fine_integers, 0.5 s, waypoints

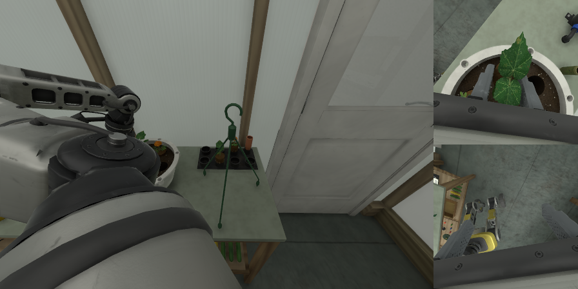R 348 -316 1317, 0 0 -100, 0 -100 0, 110. L 3 540 999, -49 9 -87, 18 98 0, 37. Base. Head 55 38. Camera 89 71 1325, 45 64 -62, 82 -57 0
34846,-31604,131704,-31414,23,-12,11000,345,53979,99927,-2418,-26124,-636,3685,0,0,0,9594,6641

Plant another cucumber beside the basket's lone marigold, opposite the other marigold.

34873,-31574,131668,-31417,22,-9,11000,344,53961,96544,-2435,-26121,-630,3518,1,0,0,9584,6636
